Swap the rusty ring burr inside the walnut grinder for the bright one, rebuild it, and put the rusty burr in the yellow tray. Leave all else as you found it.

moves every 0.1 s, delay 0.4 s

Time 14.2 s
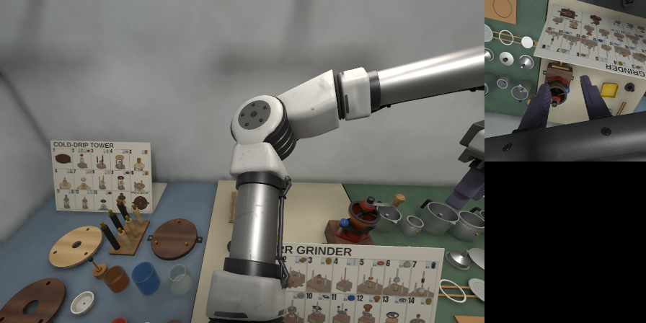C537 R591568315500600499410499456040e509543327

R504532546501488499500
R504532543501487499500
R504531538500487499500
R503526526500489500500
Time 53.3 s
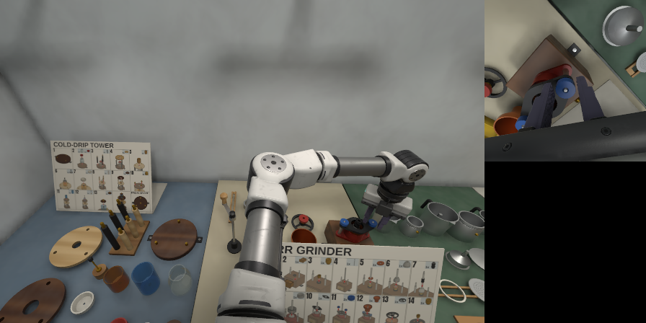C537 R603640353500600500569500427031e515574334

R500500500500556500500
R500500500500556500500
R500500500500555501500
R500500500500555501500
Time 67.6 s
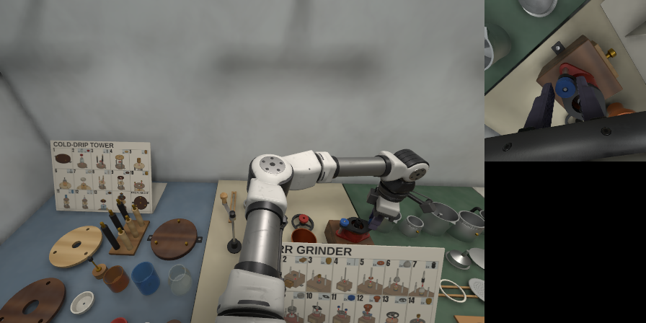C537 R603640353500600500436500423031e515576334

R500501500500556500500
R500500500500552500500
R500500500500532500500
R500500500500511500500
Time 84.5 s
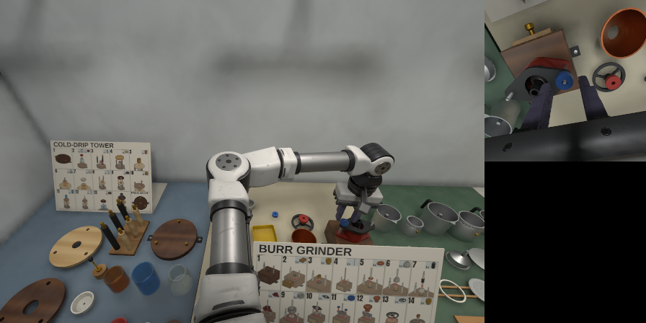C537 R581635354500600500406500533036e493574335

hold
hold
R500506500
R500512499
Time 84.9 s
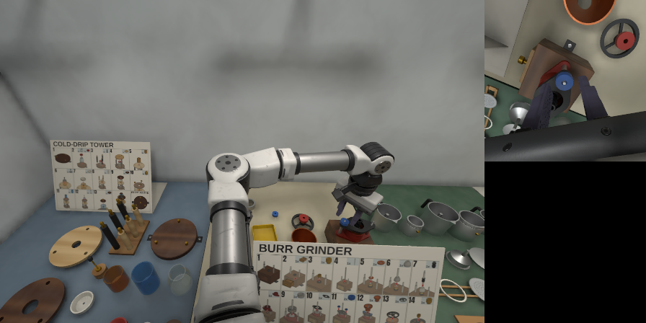C537 R581635354500600500440500580036e493575335

R500513499
R500510500
R500505500
hold
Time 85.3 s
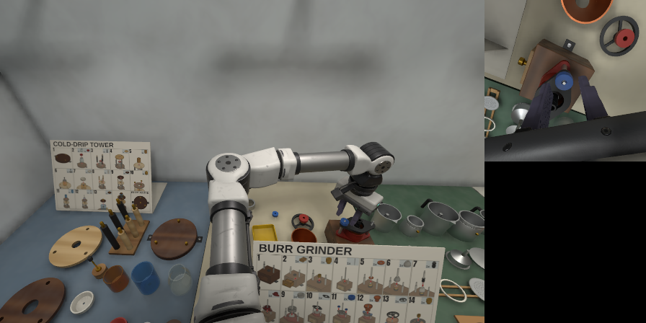C537 R581636354500600500440500580036e493576335

hold
R500500500500500500464
hold
hold
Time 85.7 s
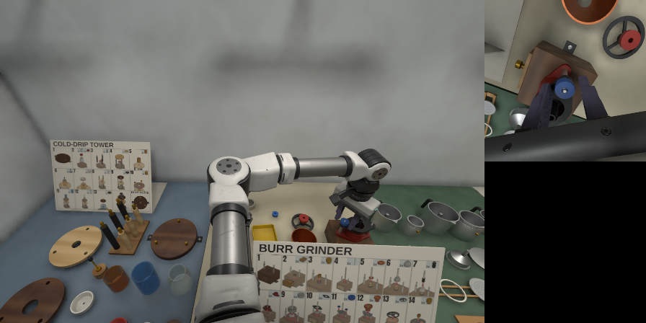C537 R581640354500600500440500580036e493577335

hold
hold
hold
hold
hold
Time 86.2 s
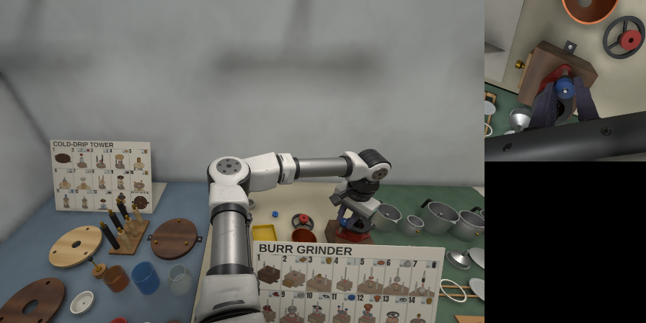C537 R581640354500600500440500580023e493577335

R500500501500479500500
R500500501500457500500
R500500501500448500500
R500500500500447500500e500500500
R500500500500447499500
R500500500501448499500
R500500501501448499500
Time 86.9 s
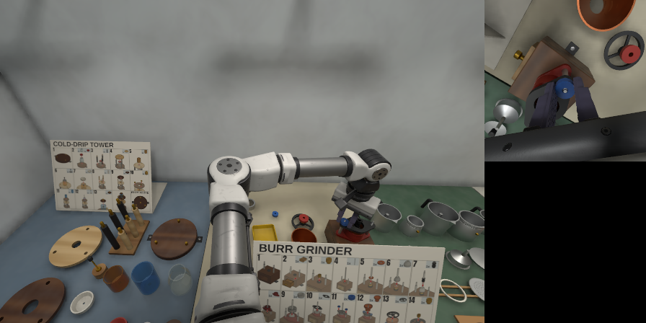C537 R581640354500600500414500550023e493577335

R500500501500448499500
R500500500500448499500e499501500
R500500500500448499500
R500500500500448499500
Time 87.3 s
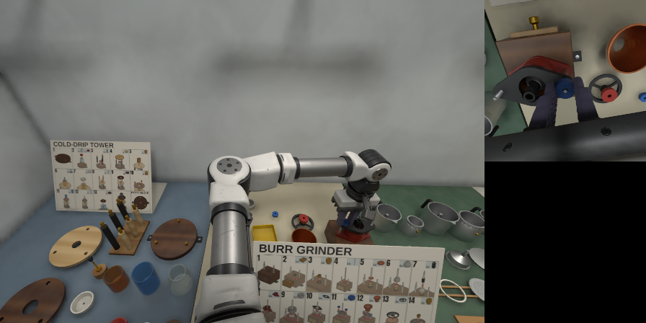C537 R581640354500600500403500474023e493576335

R500500501500448499500
R500500501501448499500
R500500501501448500500e499502500
R500500501501448500500
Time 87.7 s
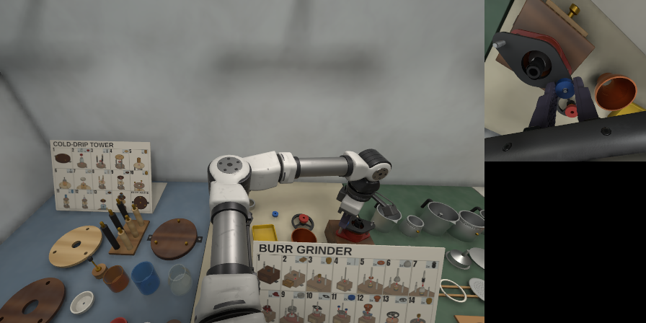C537 R581640353500600500450500414023e493576335

R500500501501448499500
R500500501501448499500
R500500501500448500500
R500500501500448500500
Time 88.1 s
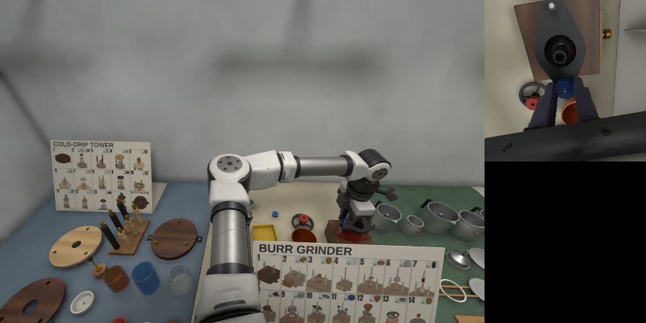C537 R581640353500600500525500403023e493577335

R500500501500448500500
R500500501501448499500
R500500501501448499500
R500500501500448500500
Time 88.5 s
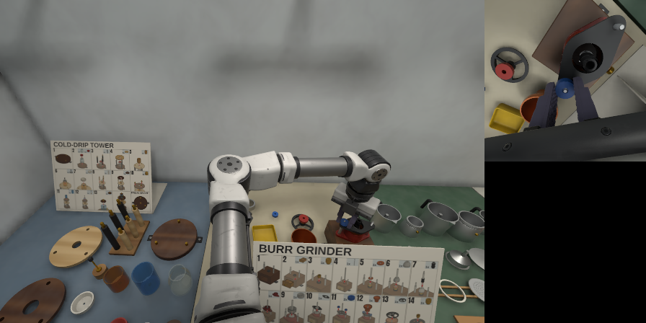C537 R581640354500600499586500449023e494576335

R500500501500448500500
R500500501500448499500
R500500501501448499500
R500500501501448500500e501499500
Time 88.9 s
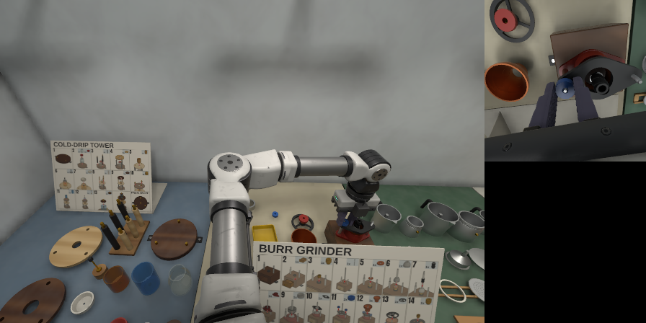C537 R581640353500600500597500524023e494574335

R500500501501451500510
R500500501501469500508
hold
hold
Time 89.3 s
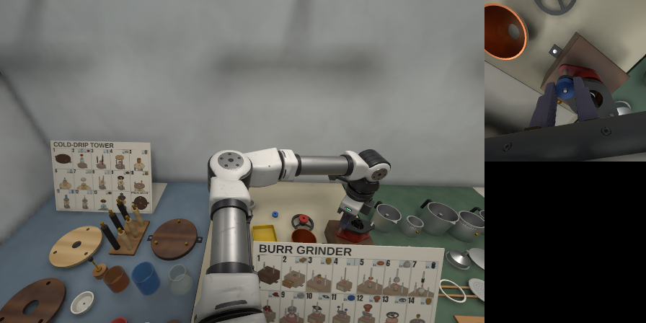C537 R581640353500600500552500586023e494573335

R500500500500500500500
hold
hold
R500500500500524500500
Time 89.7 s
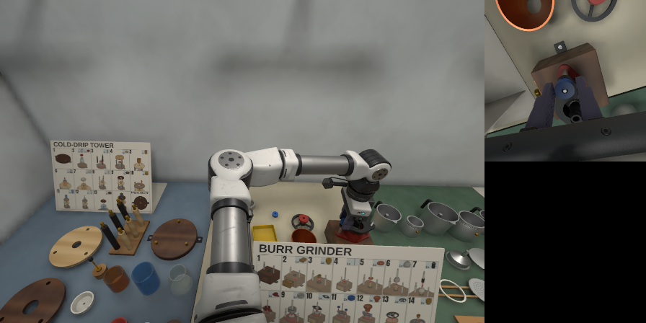C537 R581640354500600500517500599031e494572335

R500500500500547500500
R500500500500555500500
R500500500500555500500
R500500499500555501500
R500500499500556501500
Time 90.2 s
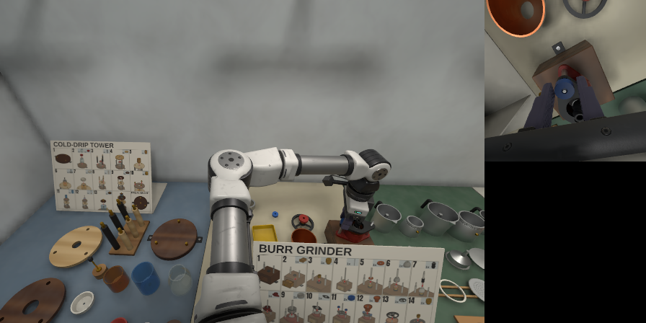C537 R581640354500600500549500587031e494573335

R501500500500556500500
R500500501500555500500
R500500500500555500500
R500500500500556500500
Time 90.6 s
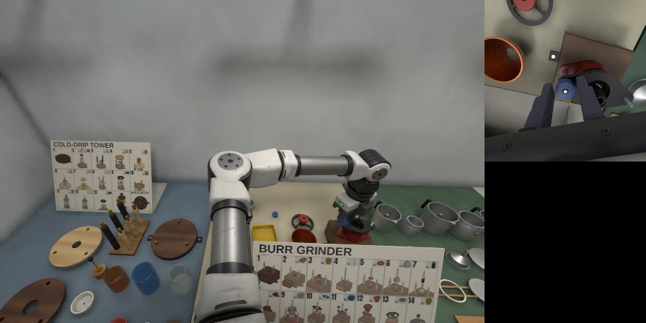C537 R581640353500600500597501522031e494574335

R500500500500556501500
R500500500500555501500e499504500
R500500500500555500500
R500501500500556500500
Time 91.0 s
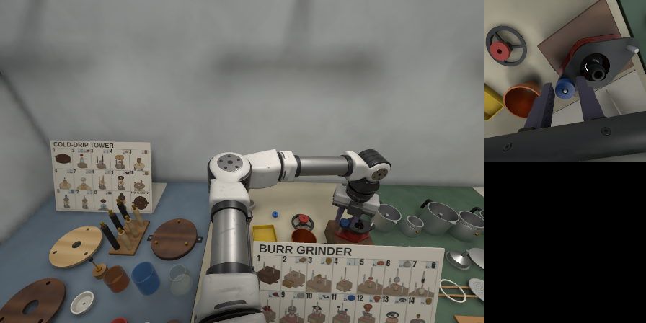C537 R581640354500600500582500443031e493575335

R500500500500556501500
R500500500500555501500
R500500500500555500500
R500500500500556500500
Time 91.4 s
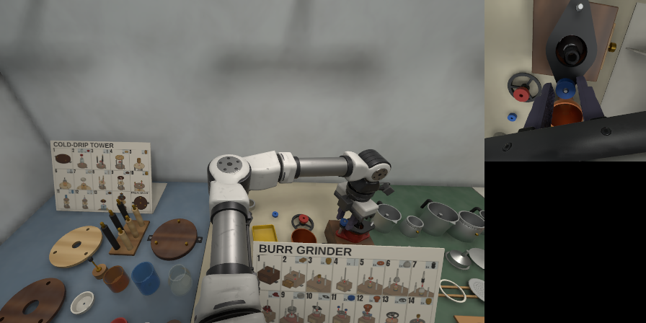C537 R581640354500600500523500403031e493576335

R500500500500556501500
R500500500500555501500
R500500500500555501500
R500500500500556500500e499504500
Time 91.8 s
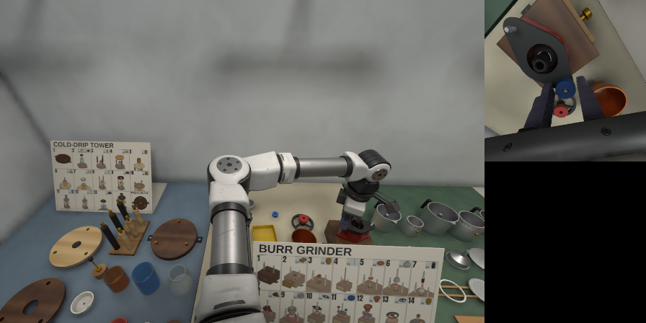C537 R581640354500600500435500424031e493576335

R500500500500556500500
R500500500500555501500
R500500500500555501500
R500500500500552501500
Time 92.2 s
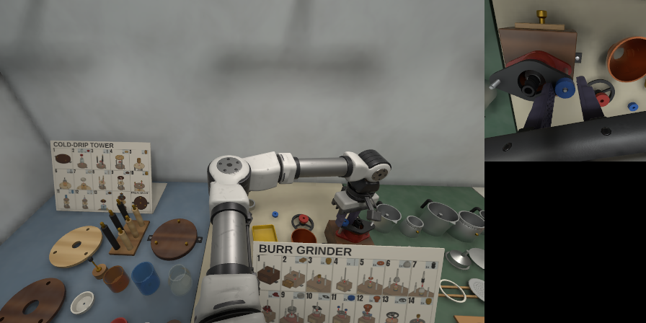C537 R581640354500600500400500497031e493577335

R500500500500533501500
R500500500
hold
R500500500500500500469
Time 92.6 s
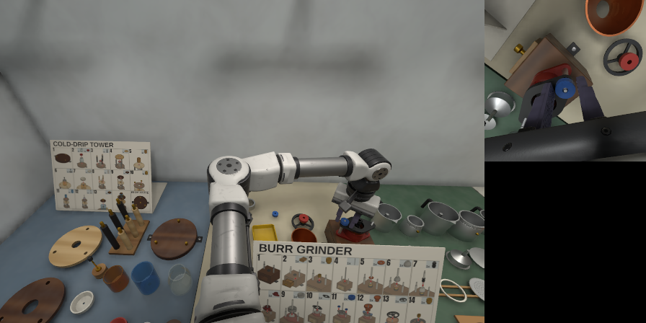C537 R581640354500600500429500571031e493577335

R500500500
hold
hold
hold
hold
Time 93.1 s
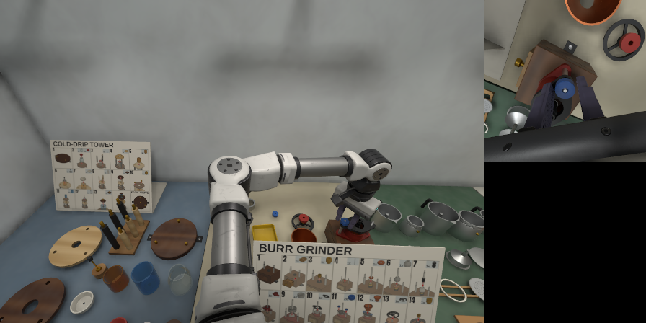C537 R581640354500600500437500578030e494577335

R500500500500496500500
R500500500500476499500
R500500500500456499500
R500500500500447499500e498503500
R500500500500445499500
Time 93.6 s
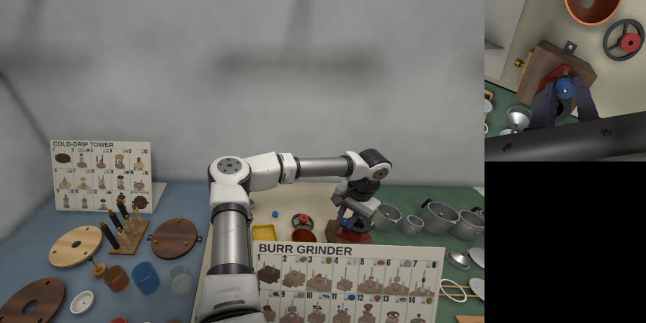C537 R581640354500600500437500577024e494577335

R500500500500444499500
R500500500500444499500
R500500500500444499500
R500500500500445499500
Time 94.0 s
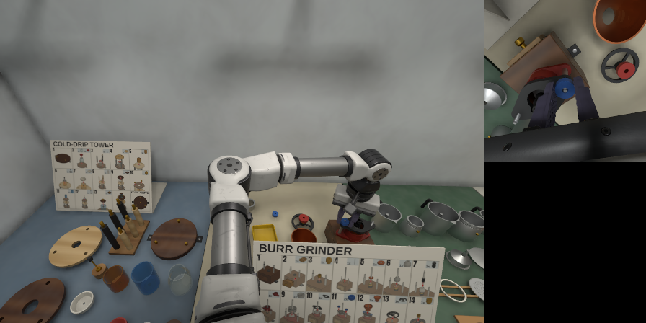C537 R581640354500600500403500524024e493578335

R500500500501445499500
R500500500501444499500
R501500500501444499500
R501500500501445499500
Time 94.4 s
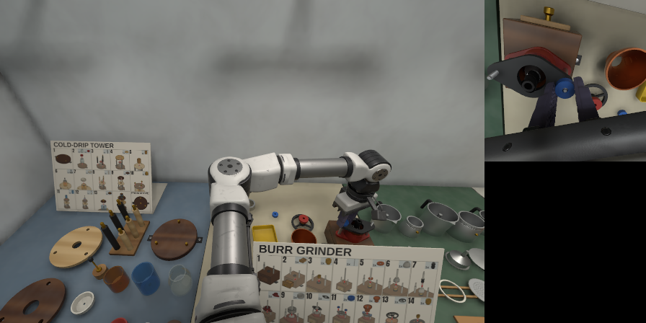C537 R581640354499600500417499443024e494577335

R501500501501445499500
R501500501501444499500e499501500
R501500501501444499500
R501500501501444499500
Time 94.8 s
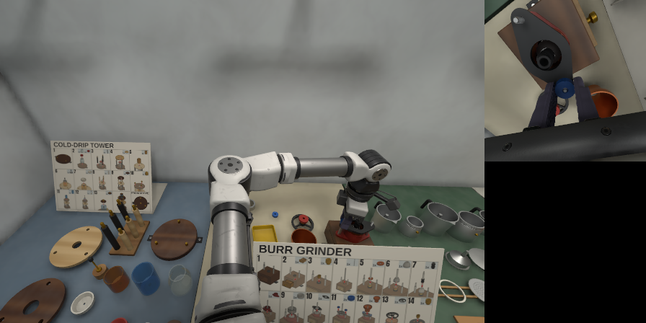C537 R581640353499600499486499401024e494576335

R501500501501444499500
R500500501501445499500
R500500501501445500500
R500500501501444500500
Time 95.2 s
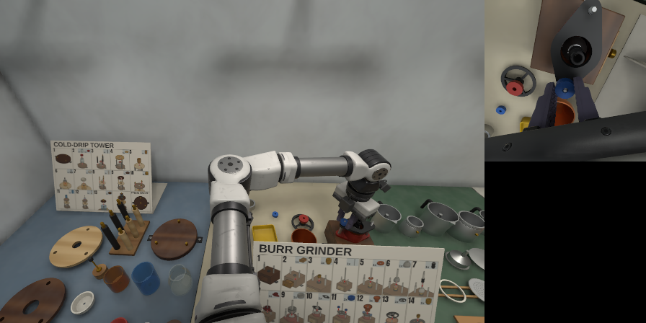C537 R581640353500600499564500423024e494576335

R500500501501444500500e500500500
R500500501501444500500
R500500501501444499500
R500500501501445499500
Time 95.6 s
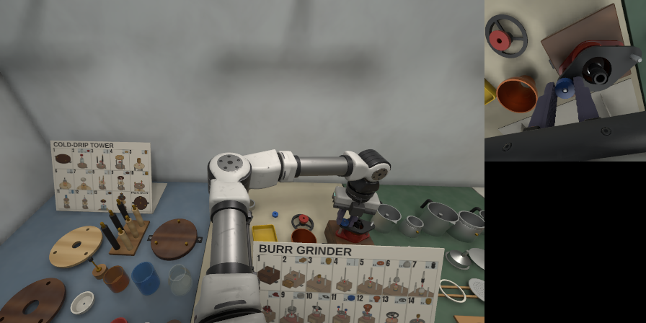C537 R581640353500600499600500496024e494574335

R500500501500445499500
R500500501500448499510
R500500501501467500507
R500500501501488500500
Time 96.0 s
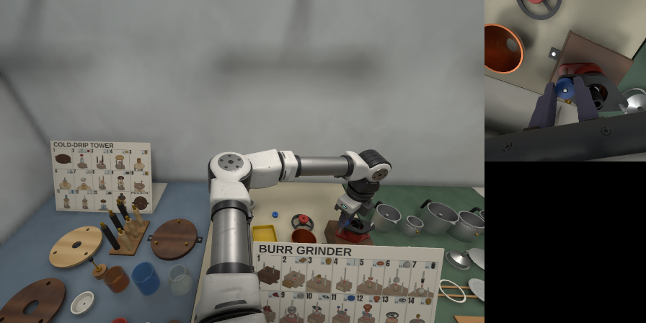C537 R581640353500600500570500572024e494574335

hold
hold
hold
hold
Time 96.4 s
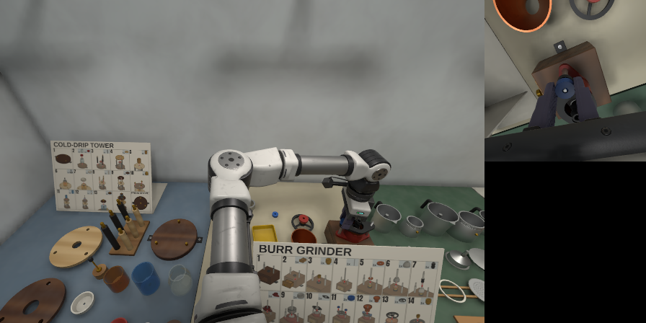C537 R581640353500600500517500599024e494572335

hold
R500500500500523500500
R500500500500547500500
R500500500500555501500
R500500500500555501500
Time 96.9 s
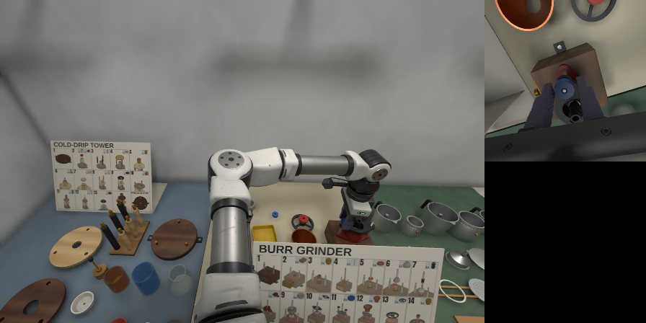C537 R581640354500600500517500599031e494572335

R500500499500556501500
R500500500500556500500e498505500
R500500500500555500500
R500500500500555501500
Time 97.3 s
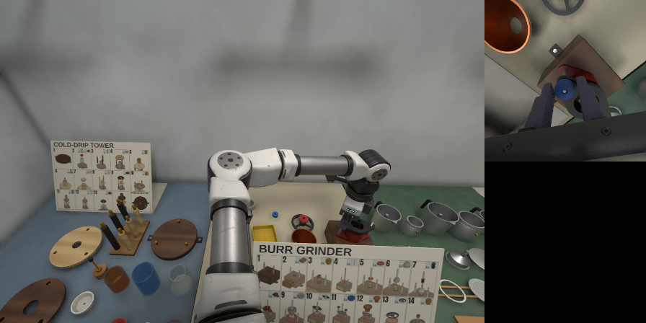C537 R581640354500600500573500568031e494573335

R500500500500556501500
R500500500500556500500
R500500500500555500500
R500500500500555501500
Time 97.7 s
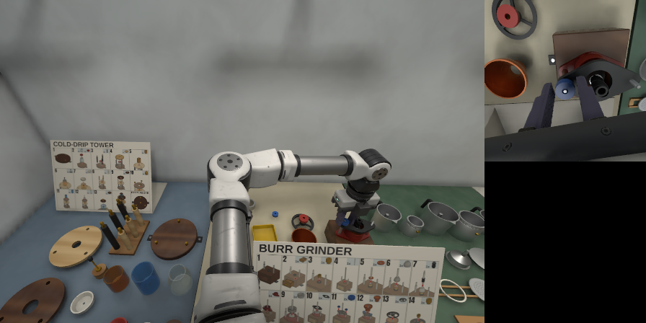C537 R581640354500600500600500492031e494574335

R500500500500556501500
R500500500500556501500
R500500500500555500500
R500500500500555500500
